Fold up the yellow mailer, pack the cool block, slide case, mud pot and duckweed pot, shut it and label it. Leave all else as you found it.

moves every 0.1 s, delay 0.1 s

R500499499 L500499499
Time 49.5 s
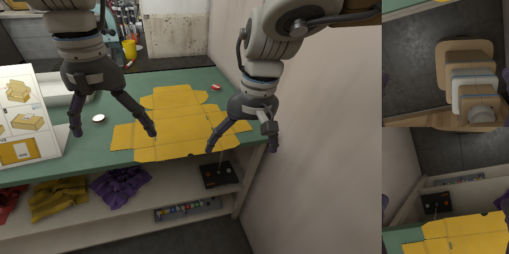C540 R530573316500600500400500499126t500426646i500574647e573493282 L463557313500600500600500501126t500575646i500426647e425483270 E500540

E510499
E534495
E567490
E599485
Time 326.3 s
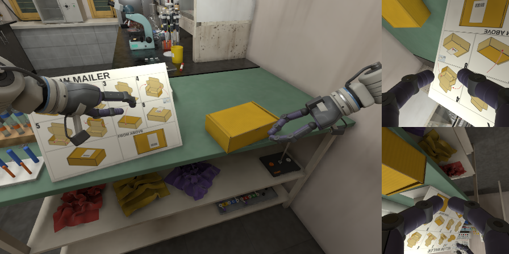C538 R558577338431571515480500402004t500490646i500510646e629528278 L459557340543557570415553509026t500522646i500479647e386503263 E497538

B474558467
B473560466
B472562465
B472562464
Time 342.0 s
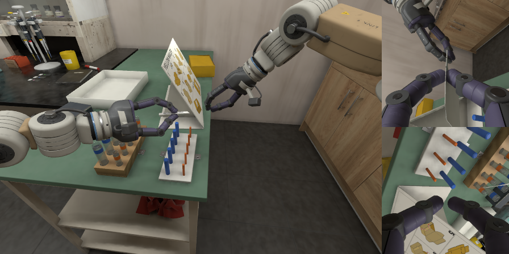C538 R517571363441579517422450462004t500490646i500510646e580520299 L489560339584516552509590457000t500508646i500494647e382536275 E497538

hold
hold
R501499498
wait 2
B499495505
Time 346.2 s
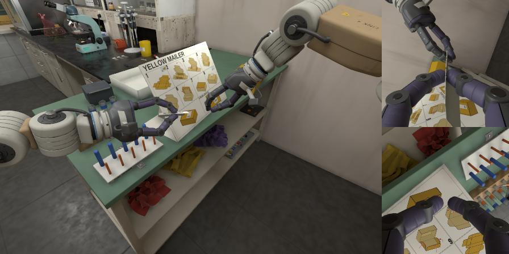C538 R518571363441579517422450462004t500490646i500510646e580520299 L489561339584516552510590457000t500508646i500494647e383536275 E497538

B524441526
B524441526
B526438527
B527437528
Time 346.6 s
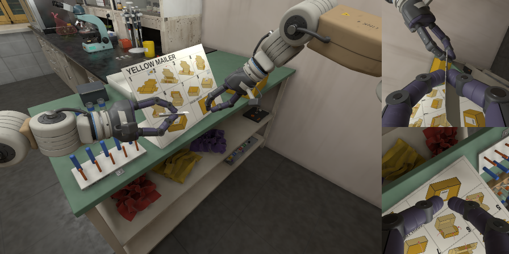C538 R517571363441579517422450462004t500490646i500510646e580520299 L489561339584516552509590457000t500508646i500494647e382536275 E497538

B526437528
B527434529
B528433530
B528432531
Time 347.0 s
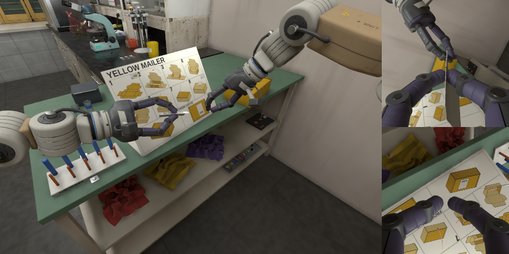C538 R518571363441579517422450462004t500490646i500510646e583520302 L489560339584516552510590457000t500508646i500494647e386536276 E497538

B528431530
B529430530
B530430531
B530430532
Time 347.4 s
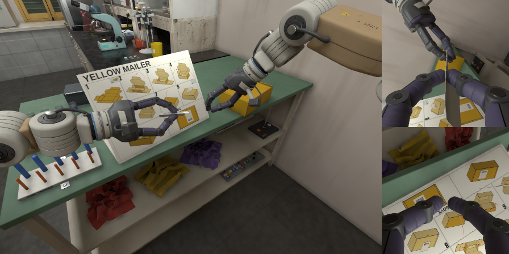C538 R517571363441579517422450462004t500490646i500510646e583520302 L489561339584516552509590457000t500508646i500494647e386536276 E497538

B529430532
B529430531
B529430530
B528431530
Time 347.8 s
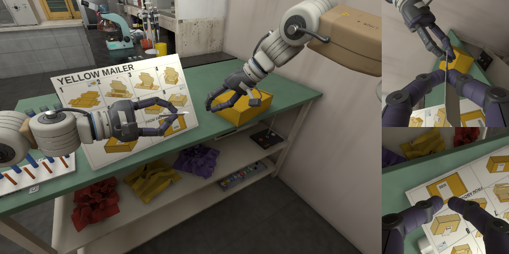C538 R517571362441579517422450462004t500490646i500510646e583520301 L489561339584516552509590457000t500508646i500494647e385536276 E497538

B529431531
B529433530
B529432531
B528433530
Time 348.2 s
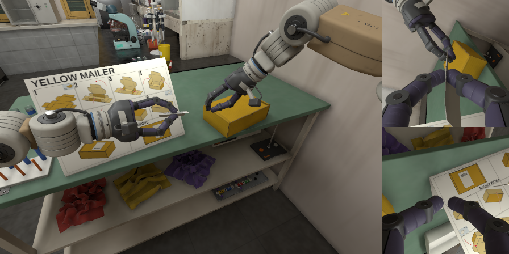C538 R517571363441579517422450462004t500490646i500510646e580520299 L489561339584516552509590457000t500508646i500494647e382536275 E497538

B527433530
B526436528
B526437527
B525440527
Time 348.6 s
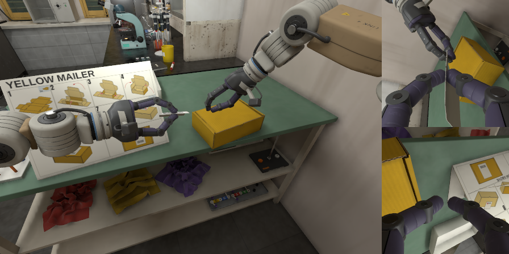C538 R517571362441579517422450462004t500490646i500510646e582520301 L489561339583517552509590457000t500508646i500494647e384536276 E497538

B525439527
B524443525
B523444525
B522446524
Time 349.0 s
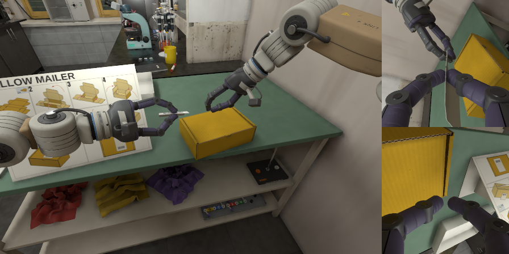C538 R517571362441579517422450462004t500490646i500510646e582520301 L489561339584517552509590457000t500508646i500494647e384536275 E497538

B521448523
B520450522
B519453521
B518455520
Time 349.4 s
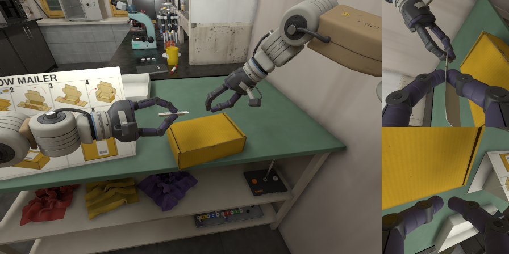C538 R517571362441579517422450462004t500490646i500510646e582520300 L489561339584517552509590457000t500508646i500494647e384536275 E497538

B517458519
B516461518
B515464516
B514466515
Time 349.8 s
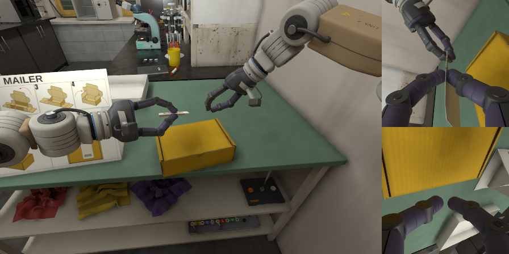C538 R517571362441579517422450462004t500490646i500510646e580520299 L489561339584517552509590457000t500508646i500494647e382536275 E497538

B512469514
B511471512
B510474511
B509478510
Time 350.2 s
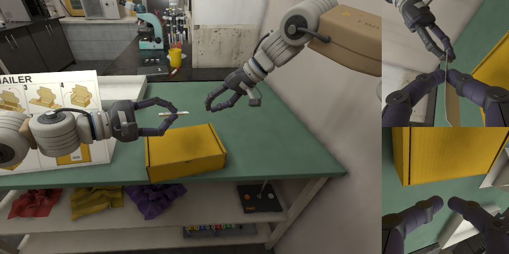C538 R517571362441579517422450462004t500490646i500510646e580520299 L489561339584516552509590457000t500508646i500494647e382536275 E497538

B508481508
B506485507
B504488506
B503491504
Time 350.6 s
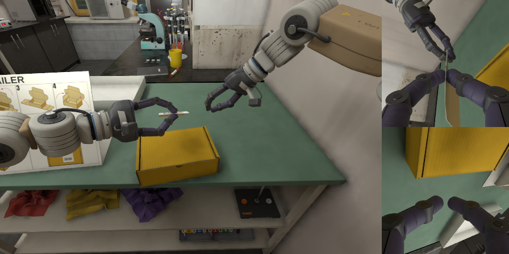C538 R517571362441579517422450462004t500490646i500510646e580520298 L489561339584517552509590457000t500508646i500494647e382536275 E497538

B502495502
hold
hold
hold
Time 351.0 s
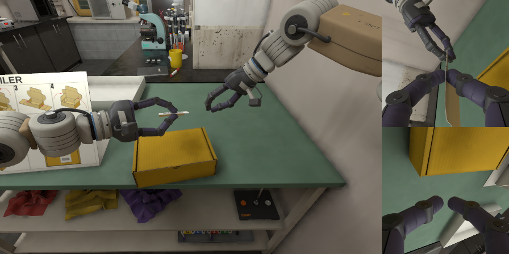C538 R517571362441579517422450462004t500490646i500510646e580520298 L489561339584517552509590457000t500508646i500494647e382536275 E497538

hold
hold
R493503496 L503508499
R485507494 L505518498500501500500
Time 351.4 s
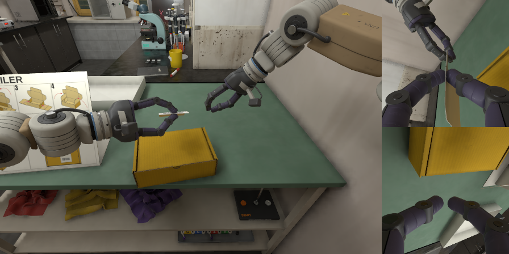C538 R517571362441579517422450462004t500490646i500510646e580520299 L489561339584516552509590457000t500508646i500494647e382536275 E497538

R482509493 L505522498
R483509493500501500500 L505521499
R483509492 L505519499501501500500
R483509493 L504517498
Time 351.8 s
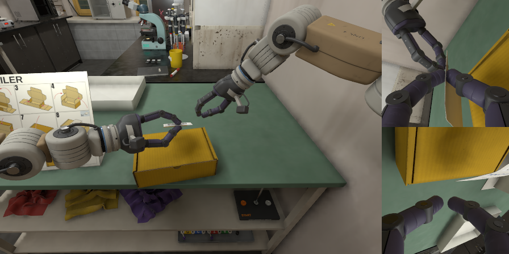C538 R508576360441579517422450463004t500490646i500510646e578524300 L492572339584516551509590457000t500508646i500494647e385544277 E497538

R483508494 L502515498
R483508493 L501512499e504505503
R484508493 L501510498499500500500
R485508494500501501500 L501509498498500500500
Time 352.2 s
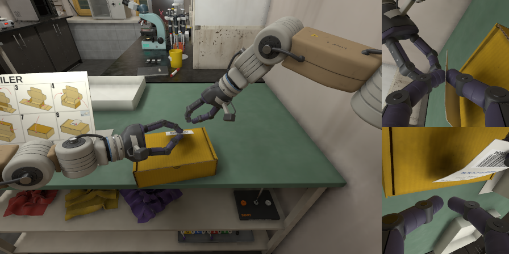C538 R501580358441579517422450463004t500490646i500510646e576526301 L492577339585516551509590457000t500508646i500494647e386547278 E497538

R485507495 L500509498496500499500
R486506495 L501507497494500499500
R487505496 L501506497493500499500
R486505495 L501507497493500499500
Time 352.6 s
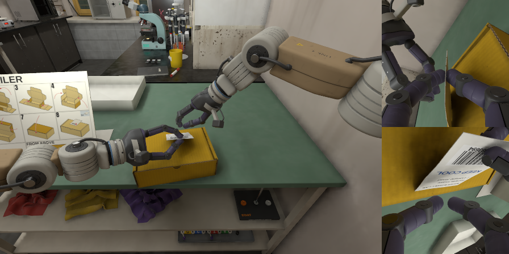C538 R495583356441579517422449464004t500490646i500510646e572529301 L492581338585519550510587451000t500508646i500494647e386548278 E497538

R487506496 L501507497492500499500
R487505496 L501506497492500499500
R493502496 L501502498495500499500
hold
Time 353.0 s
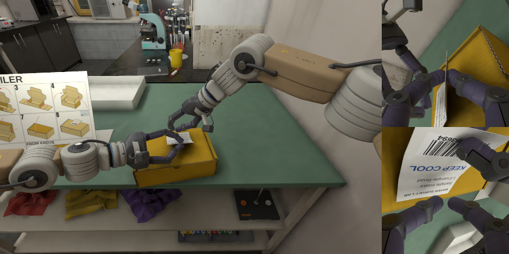C538 R489586355441579517422449464004t500490646i500510646e567530301 L492585337585522547512580441000t500508646i500494647e387549278 E497538

hold
R501499499
hold
R501499498 L500499499
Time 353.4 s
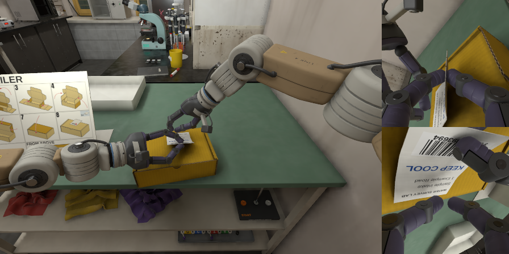C538 R489586355441579518422449464004t500490646i500510646e567531301 L492585337585522547512580441000t500508646i500494647e387549278 E497538

hold
L501499499500499500500
R501502498 L502498499500498500500
R501506498 L502498498500498500500
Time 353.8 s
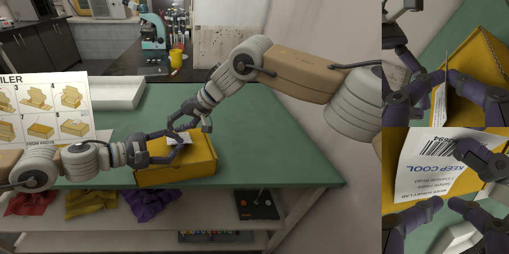C538 R489586355441579518422449464004t500490646i500510646e567531301 L492585337585522548512580441000t500508646i500494647e387549278 E497538

R501508498 L502499498500498500500
R501508498 L502499498500498500500
R501507498
R501505499
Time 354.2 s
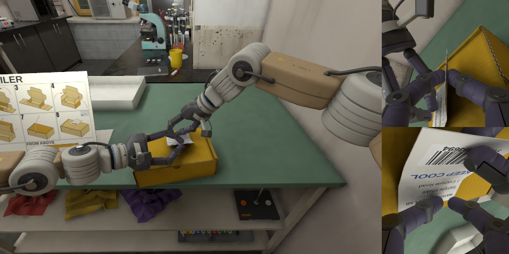C538 R489590355441579518422449464004t500490646i500510646e567533302 L493585337583523550514580441000t500508646i500494647e387550278 E497538

R501505498
R501505498
Rt500496502
Rt500494502
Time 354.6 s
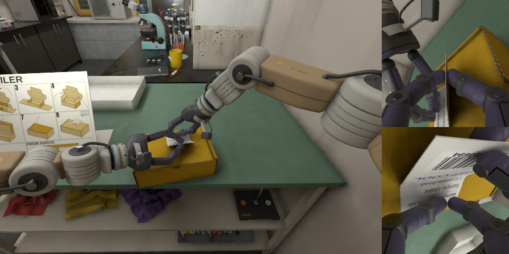C538 R489591356441578518422449464000t500494644i500510646e568534302 L493585337583523550514580441000t500508646i500494647e387550278 E497538

R500502498t500493503
Rt500492503
Rt500491504 Li500503499
Rt500490504 Lt500499500i500501500
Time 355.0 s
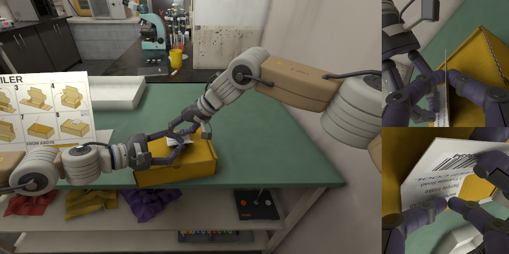C538 R489591356441578518422449464000t500494644i500510646e568534302 L493585337583523550514580441000t500508646i500494647e387550279 E497538

Rt500489504 Lt500501500i500499500
Rt500488505 Lt500504500i500497500
Rt500488505 Lt500506500i500495500
R501503498t500488505 Lt500513500i500487500
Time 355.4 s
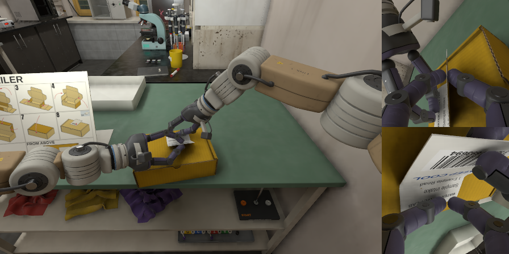C538 R489591356440578518422449464001t500493644i500510646e567534302 L493585337583522550514580441003t500511646i500492647e387550279 E497538

Rt500487505 Lt500513500i500489500
Rt500487505 Lt500512500
Rt500486505 L501498499t500508500
Lt500504500
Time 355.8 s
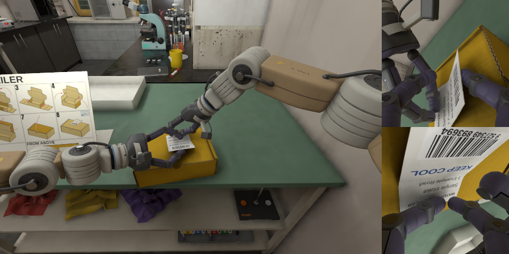C538 R489591356440578518422449464002t500492645i500510646e568534302 L493585337583523550514580441027t500525646i500481647e387550279 E497538

Rt500485505
Lt500499500
Rt500484506 Lt500498500
R501504499500500499500t500484506 Lt500497500
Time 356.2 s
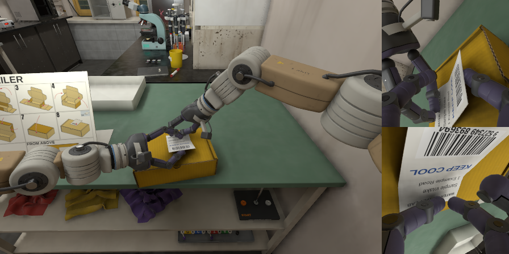C538 R489591356440578518422449464002t500492645i500510646e568534302 L493585337583522550514580441027t500525646i500481647e387550279 E497538

Rt500483506 L501499498
L500499495t500498501
R502505499t500483505 L500499491
L500499485t500498500
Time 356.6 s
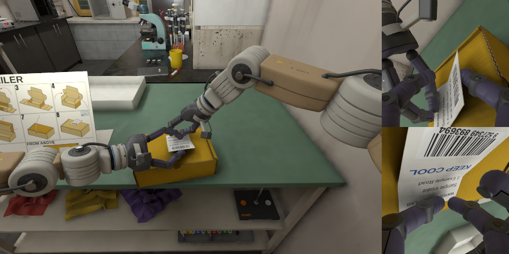C538 R488591355441578518422449463002t500491645i500510646e567534302 L493585337583523551514580441025t500523646i500481647e386550278 E497538

L500499480
Rt500483505 L499498478500500500500t500499500
L498497477t500498500e493498494
L498495476
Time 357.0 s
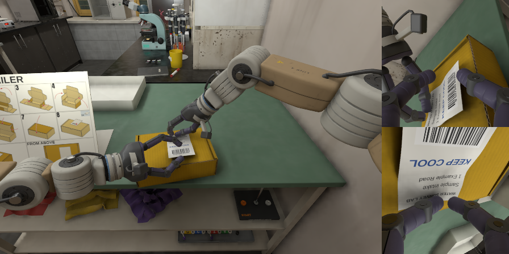C538 R489591356441578518422449463004t500490646i500510646e567534302 L492585327583522551514580441023t500521646i500481647e383550275 E497538

Rt500484505 L497495478
L498496486
L500498494
Rt500485504
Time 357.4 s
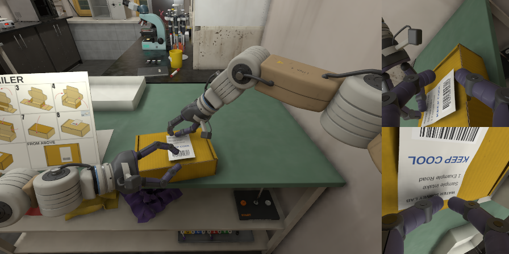C538 R489591356441578518422449463004t500490646i500510646e567534302 L491584321583522551514580441022t500519646i500481647e380550273 E497538

hold
hold
Rt500485505
hold
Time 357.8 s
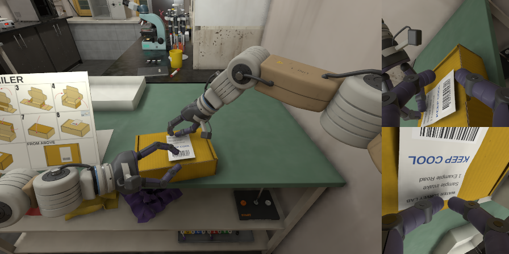C538 R489591356441578518422449463004t500490645i500510646e567534302 L491584321583522551514580441022t500519646i500481647e380551273 E497538

L502499499
Rt500486505
hold
hold
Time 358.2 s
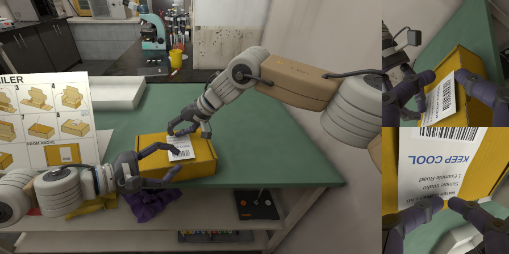C538 R489591356441578518422449463003t500490645i500510646e567534302 L491584321583522550514580441022t500519646i500481647e381551273 E497538

L502497506506504513500t500506500i500494500
L502495514511508525500
L502494517513509530500e518451517
L502495516513509530500e525449516
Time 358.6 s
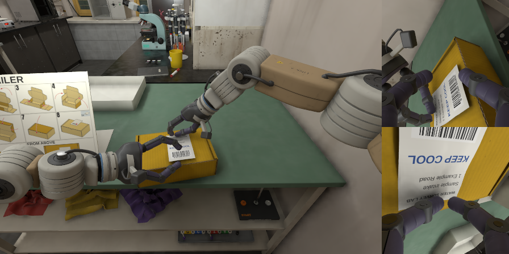C538 R489591356441578518422449463003t500490645i500510646e567534302 L492583325580536547490586450031t500524646i500477647e383543276 E497538

Rt500486505 L502496516513509531500e531452515
L502497516512508531500e535457513
L502499515512508530500e539461511
L502500515513509530500e544464509
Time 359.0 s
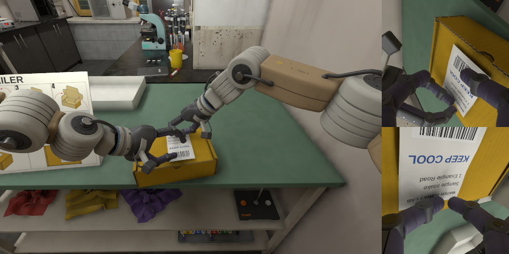C538 R489591356441578518422449463003t500491645i500510646e567534302 L492583333564560547446579472033t500525646i500475647e395523282 E497538

L502503515513508530500
L503504515513508530500
L503505514513509530500
L503505514513509530500e555483500
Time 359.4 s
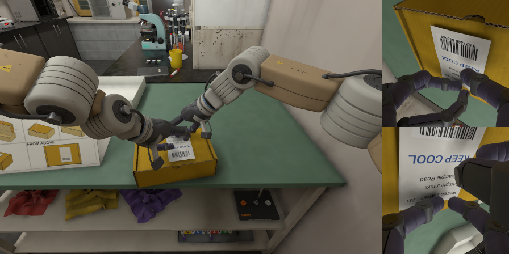C538 R488591356441578518422449463003t500491645i500510646e567534302 L491586341537575554411546497033t500525646i500475647e419508286 E497538

L503505514513509530500
L503506513512508528500
L502509509510506522500
Rt500486505 L502512505507504515500
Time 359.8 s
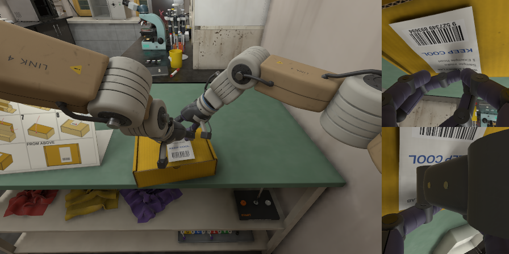C538 R488591356440578518422449463003t500491645i500510646e567534302 L491589347514575564401507514033t500525646i500475647e440505284 E497538

L501513501e513514506
L501512498501500502500e502516508
L501506495e500509504
L501505491e501503501
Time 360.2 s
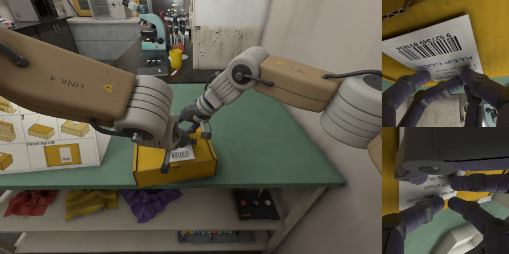C538 R488591356440578518422449463003t500491645i500510646e567534302 L492592348510574567401500515033t500525646i500476646e443508286 E497538

L502505487
L502505484i500498501
L503505482i500497501
L503506482
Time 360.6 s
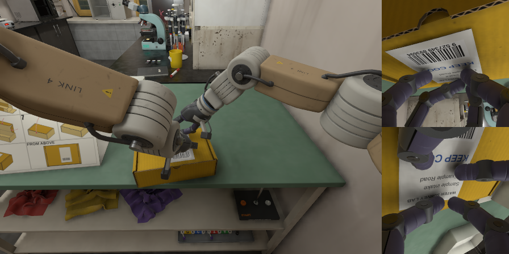C538 R488591356440578518422449463003t500491645i500510646e567534302 L493592342510573567401499515033t500526646i500476646e445508286 E497538

L503505483i500497501
L503505483
L503505484
L503505486
